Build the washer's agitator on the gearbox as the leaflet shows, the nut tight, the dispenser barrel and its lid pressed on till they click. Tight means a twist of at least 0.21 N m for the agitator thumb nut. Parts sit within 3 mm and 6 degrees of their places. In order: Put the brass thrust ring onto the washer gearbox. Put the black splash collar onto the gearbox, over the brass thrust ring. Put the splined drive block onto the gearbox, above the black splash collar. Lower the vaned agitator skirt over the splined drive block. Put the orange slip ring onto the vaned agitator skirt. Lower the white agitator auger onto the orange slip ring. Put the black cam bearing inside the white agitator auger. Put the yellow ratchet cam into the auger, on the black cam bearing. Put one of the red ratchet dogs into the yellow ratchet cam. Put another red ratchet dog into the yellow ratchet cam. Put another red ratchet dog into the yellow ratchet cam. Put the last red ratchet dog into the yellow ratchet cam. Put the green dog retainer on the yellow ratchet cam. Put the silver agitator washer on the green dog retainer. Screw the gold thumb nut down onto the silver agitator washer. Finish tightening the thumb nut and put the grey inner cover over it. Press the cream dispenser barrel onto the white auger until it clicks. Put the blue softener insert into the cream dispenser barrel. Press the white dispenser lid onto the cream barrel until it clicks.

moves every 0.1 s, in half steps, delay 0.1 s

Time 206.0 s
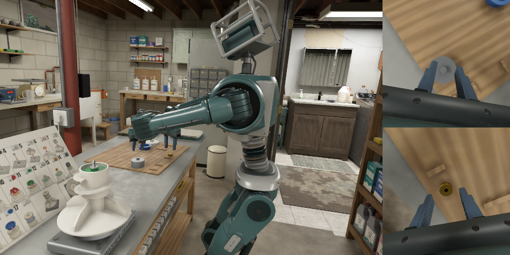C512 R473609596500600500415500553047e537536630 L433598554477587544588500547034e461545456

R505534504500498500500 L499536502
R505544503 L499544502
R502544501e489508495 L499542502
R500536500e489506495 L500536500
R500526500 L500526500
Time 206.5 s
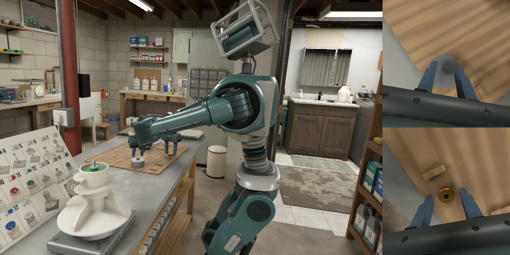C512 R474620596500600500415500552047e535538629 L433608555476587544588500547034e463549458

R502514501 L500514500
hold
hold
hold
R500506500500500500460 L498500499500500500466
R500506500500500500460
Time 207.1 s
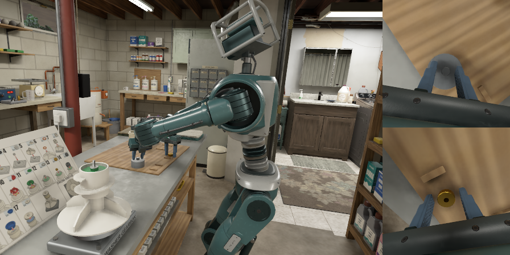C512 R474621596500600500415500552047e535539629 L433610555476587544588500547033e464550458

R500506500500500500460
R502506501500500500461
hold
hold
R500494500 L500488500
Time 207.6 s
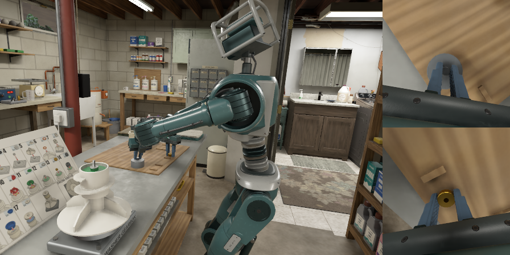C512 R474621596500600500415500552028e535539629 L433610554476586544588500547014e464550458

R500476500 L499466502
R495448497 L495440493
R489426490500498500500 L487416476
R473424474500480500500 L472408453
R449434453500456500500 L456414430
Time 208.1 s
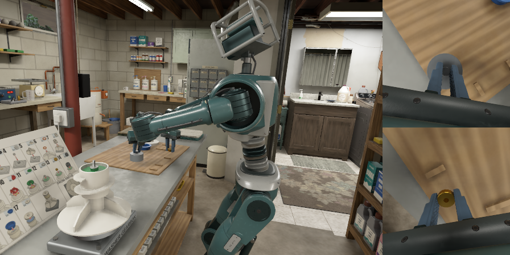C512 R471607594500600500412500547028e534535629 L430593549476586544588501547014e460542451

R433440436501440498500 L448422415498502499500e487452425
R427440431500436500500 L445424411
R424440428500438500500 L445420411500502500500
R425440430500438500500 L447422412
R425440430499438502500 L444422413500502500500
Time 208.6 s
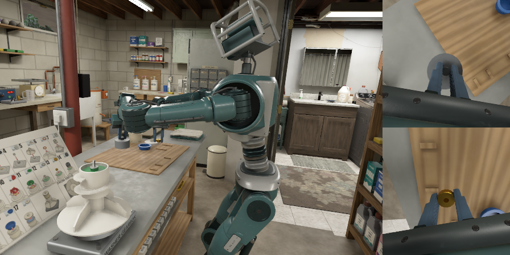C512 R453592577501600500400501496028e512531618 L417573527476587544589501546014e459531432

R423440429499438502500 L444422413
R424440428502438501500 L447422412500502500500
R426440429502436501500 L446424414
R425440430499436502500 L453436426
R425440430499438502500 L465450443
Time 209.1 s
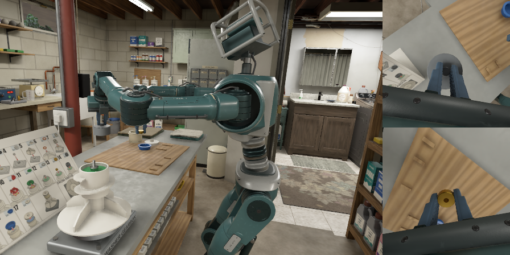C512 R431574555501600500423500436028e493524596 L401551502477586545590500545014e461522421

R428442432502440501500 L479470465
R430444437502442501500 L491488487500502500500
R438452445499450502500
R452464457499460502500 L499500502500500500500
R470476474502474501500
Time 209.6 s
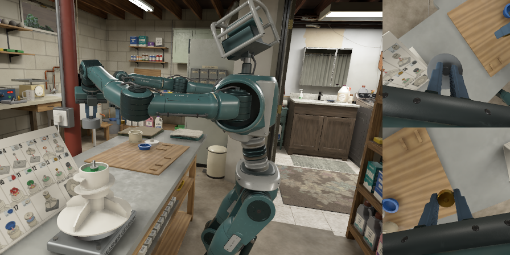C512 R414561540501600499460500408028e483515565 L398547497478587545590500544014e461520421

R486488491 L502500501
hold
R499502502499500502500
hold
hold
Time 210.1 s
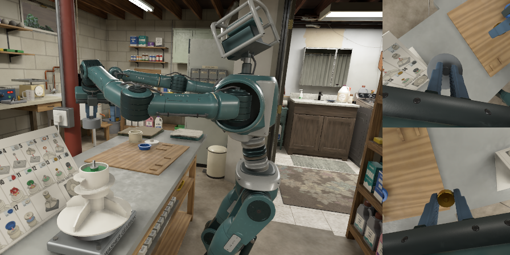C512 R412559538500600500468500405028e483513560 L398547497478587545590501544014e461520421

hold
hold
hold
R501500503
hold
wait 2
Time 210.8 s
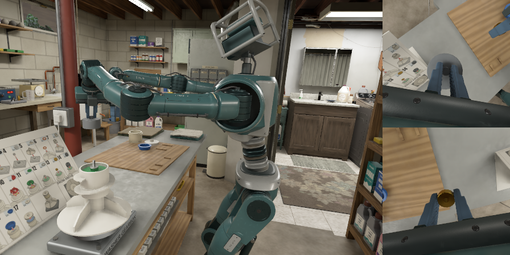C512 R412559538500600500468500405028e483514560 L398547497478587545590500544014e461520421

B500501503
B500504511
R501500498 B499507523
B499511537
B499515549
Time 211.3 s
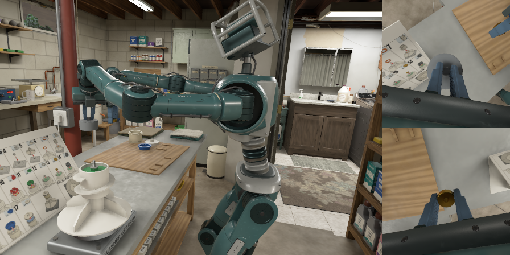C512 R409559525500600500474500403028e478514553 L399547484475587543587501550014e466520411

B498518558
B497520565
B497522571
B498523574
B498523574
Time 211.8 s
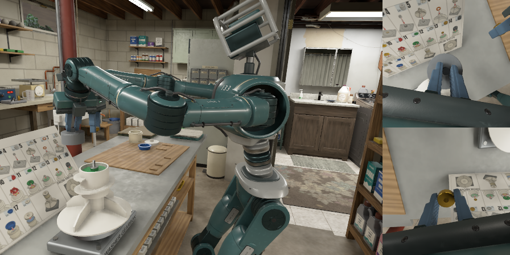C512 R407559475500600500499500400028e467514519 L407547432465587535571501570014e491520379

B497522572
B497521568
B498519561
B498516552
B499513542
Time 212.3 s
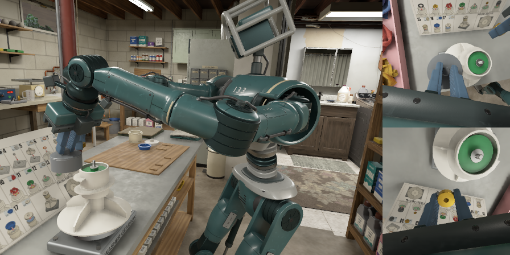C512 R417559427500600500524500403028e464514484 L427547385457586526552500585014e522520355

B499509531
B499505518
hold
hold
hold
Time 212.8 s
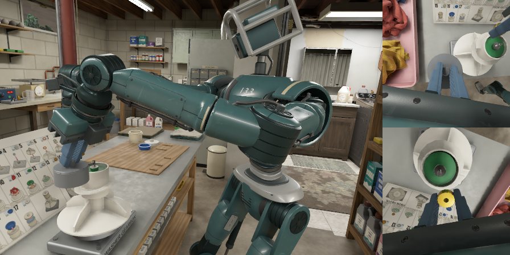C512 R421559416500600500530500405028e465514476 L434547375456587523547500588014e530520350

hold
hold
R522502506
R540504513
R541504516
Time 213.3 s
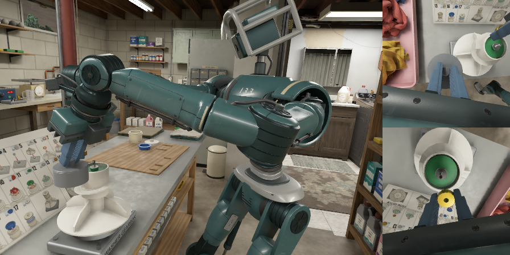C512 R426559417499600500530500405028e461514483 L434547375456587523547500588014e530520350

R535504510
R522508506
R508512502
R502514501
R500514500
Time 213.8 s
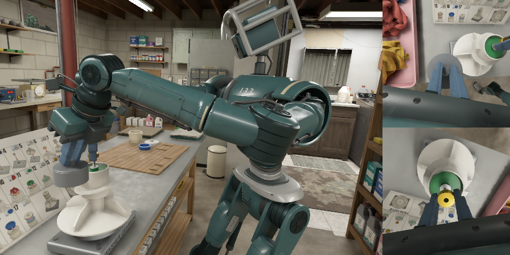C512 R431562419500600500530500405028e459516488 L434547375456587523547500588014e530520350

R500512500
R500510500
R501512498
R501512498
R501506498
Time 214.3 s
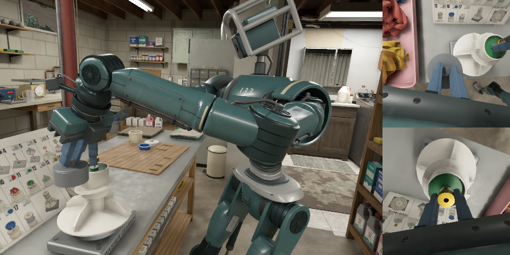C512 R431565419500600500530500404028e458518488 L434547375456587523547501588014e530520350

hold
hold
R501508498
R501514498
R501512498
hold
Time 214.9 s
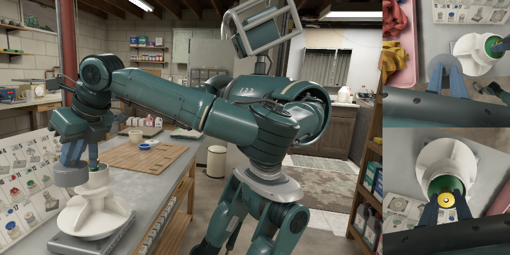C512 R430566419500600500530500404027e458519488 L434546375456587523547501588014e530520350

hold
R501506498500546500500
R501506498498594499500
R501506498498610499500
R501506498498612499500
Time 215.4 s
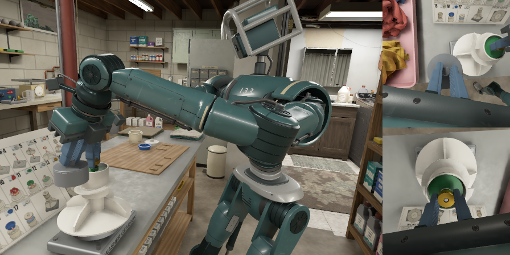C512 R430566420500600500476500403027e458519488 L434547375456587523547501588014e530520350

R501506498498612499500
R501506498498612499500
R501504498498612499500
R501504498497612501500
R501504498497612501500
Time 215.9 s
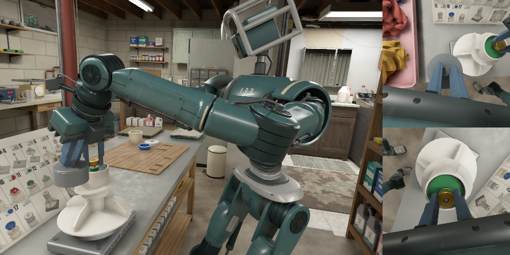C512 R431567420500600501401500483027e458519488 L434547375456587523547501588014e530520350

R501504498497612501500
R501504498497612501500
R501504498499612502500
R501504498499614502500
R501502498499612502500
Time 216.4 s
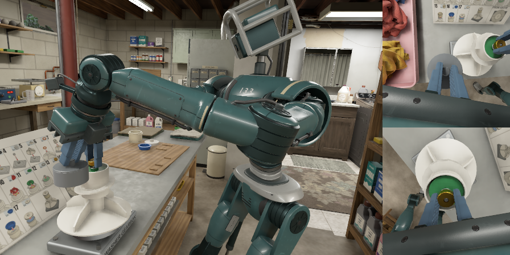C512 R431567420500600500429500570027e458519488 L434546375456587523547501588014e530520350

R501502498499612502500
R503502499499612502500
R503502499499612502500
R503502499500612500500
R503502499498612499500
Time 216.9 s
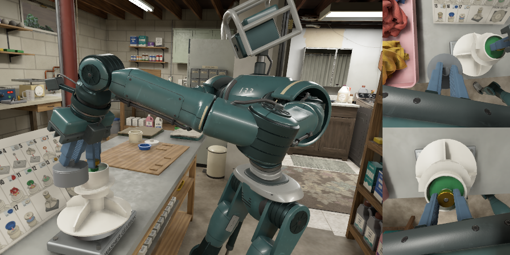C512 R431567419500600500526500597027e458519488 L434547375456587523547500588014e530520350

R503502499498612499500
R503500499500612500500
R504500497500610500500
R502500496497610501500
R502500496497604501500
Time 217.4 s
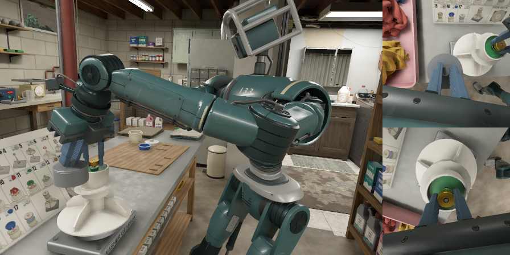C512 R431567419500600500596500526027e458520488 L434547375456587523547501588014e530520350

R504500497499566502500
hold
hold
R504500497500500500500
hold
hold
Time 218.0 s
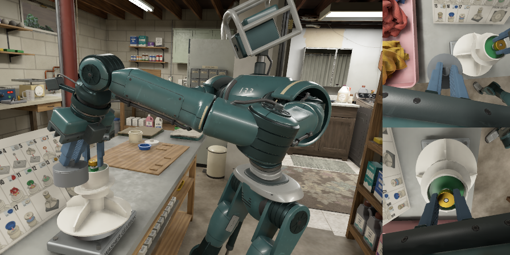C512 R431567419500600500600500497027e458520488 L434547375456587523547501588014e530520350

R504500497499500502510
hold
R501500498500498500500
hold
R499500502500492500500
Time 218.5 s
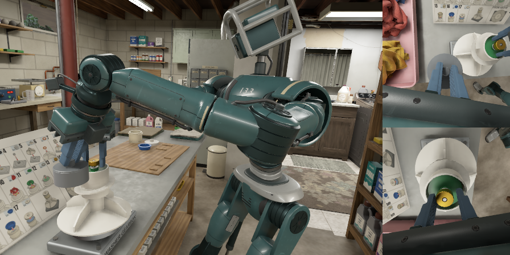C512 R431567419500600500600500497037e458520488 L434547375456587523547501588014e530520350

R502500501500454500500
R500500500500412500500
R500500500500392500500
R499498502500388500500
R499498502500388500500
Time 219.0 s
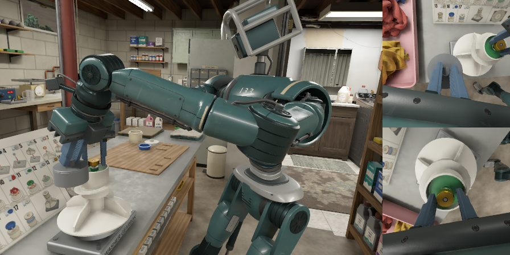C512 R431567419500600500574500567037e458519488 L434547375456587523547500588014e530520350

R500500500500388500500
R500500500500388500500
R500500500502388501500
R499500502502388501500
R500500500500388500500
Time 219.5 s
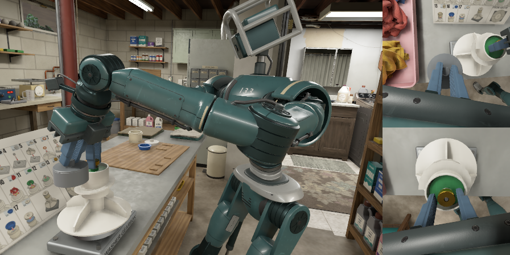C512 R431567419500600501477499597037e458519488 L434547375456587523547501588014e530520350

R498500499500390500500
R498500499500390500500
R500500500500388500500
R500500500500388500500
R500500500500388500500
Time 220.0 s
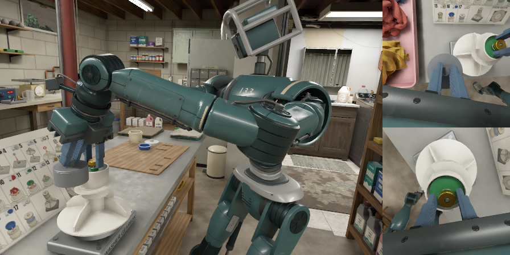C512 R431567419500600500402500518037e458519489 L434547375456587523547501588014e530520350

R500500500500388500500
R500500500502388501500
R500500500502388501500
R500500500500388500500
R500500500500388500500
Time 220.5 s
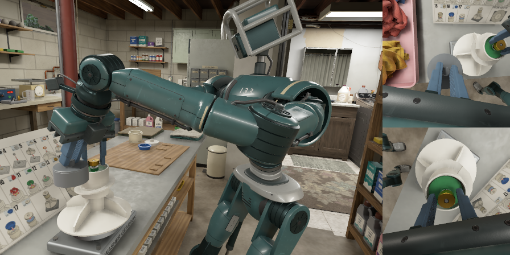C512 R431567419500600500428500430037e458518489 L434547375456587523547500588014e530520350

R500500500500388500500
R500498500502390501500
R500498500502390501500
R500500500501388498500
R500500500501388498500
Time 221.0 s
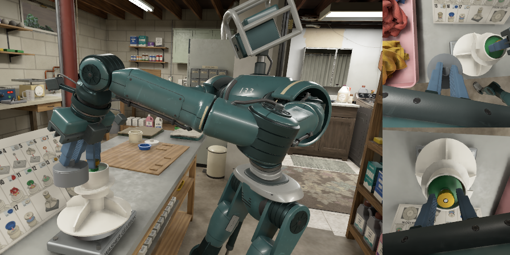C512 R431566419500600500535500406037e458518489 L434547375456587523547501588014e530520350

R500500500500396500500
R500500500500434500500
R500500500
hold
hold
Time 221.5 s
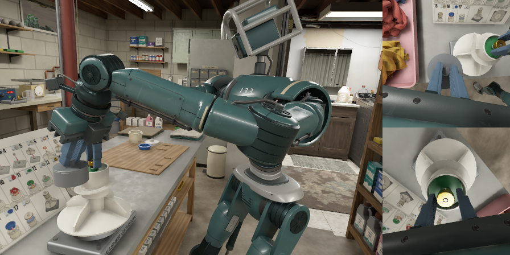C512 R431566419500600500569500427037e458518488 L434547375456587523547501588014e530520350

R500500500500500500463
hold
hold
hold
R501500498500508500500
R501500498500546500500
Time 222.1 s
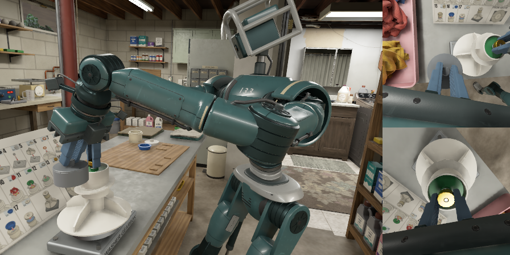C512 R431566419500600500567500426027e458518488 L434547375456587523547501588014e530520350

R501500498500588500500
R503500499499608502500
R503500499499614502500
R503500499500614500500
R501500498498612499500
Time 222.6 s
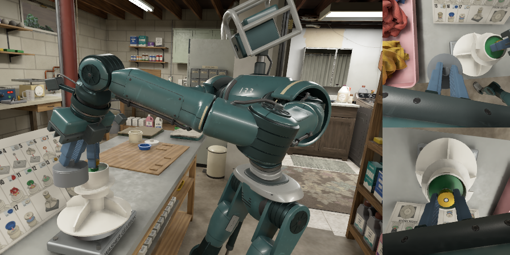C512 R430567420500600500478500402027e458518488 L434547375456587523547500588014e530520350

R501500498498612499500
R501500498500612500500e502510501
R502500496499612502500
R502500496497612501500
R502500496497610501500
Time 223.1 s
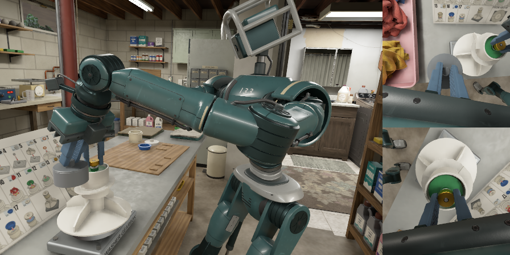C512 R431567420500600501408500462027e458519488 L434547375456587523547501588014e530520350

R501500498499610502500
R501500498499612502500
R502500496499612502500
R501500498499612502500
R501500498499612502500
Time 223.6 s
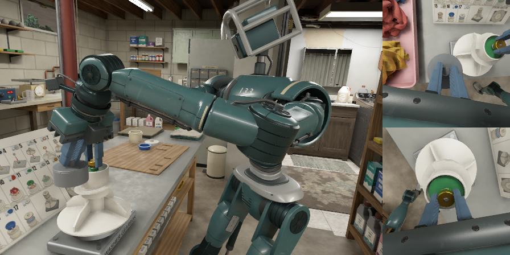C512 R431567420501600500421500561027e458519488 L434547375456587523547501588014e530520350

R501500498499612502500
R501500498499610502500
R501500498499612502500
R501500498499612502500
R501500498499612502500
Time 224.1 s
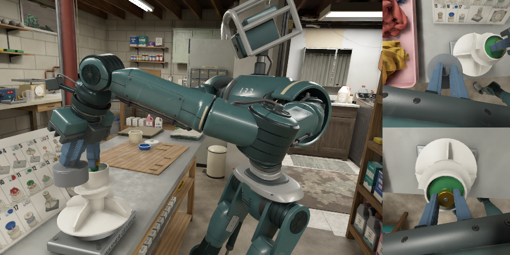C512 R431567419500600500525500597027e458520488 L434547375456587523547501588014e530520350

R501500498499612502500
R501500498500612500500
R501500498500612500500
R501500498500612500500
R501500498499604502500
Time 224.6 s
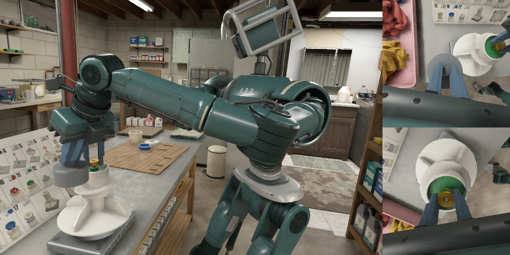C512 R431567419500600500597500526027e458520488 L434547375456587523547501588014e530520350

R501500498499564502500
R501500498500524500500
hold
hold
R501500498500498500510
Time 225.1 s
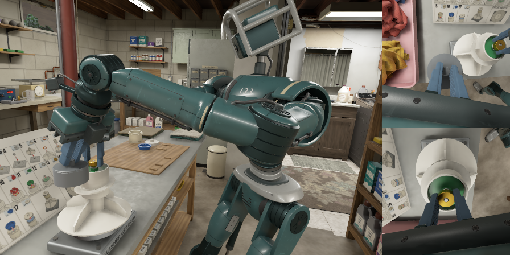C512 R431567419500600500600500496027e458520488 L434547375456587523547501588014e530520350

hold
hold
hold
R499500502499492502500
R500500500500452500500
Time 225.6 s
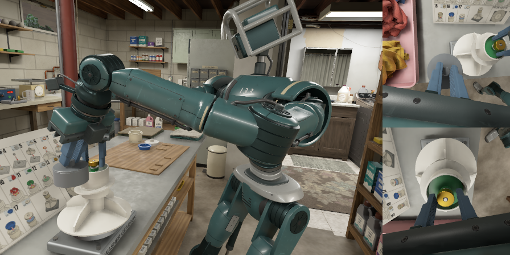C512 R431567419500600500600500498037e458520488 L434547375456587523547501588014e530520350

R500500500500412500500
R500500500500394500500
R500500500500388500500
R500500500502388501500
R500500500502388501500
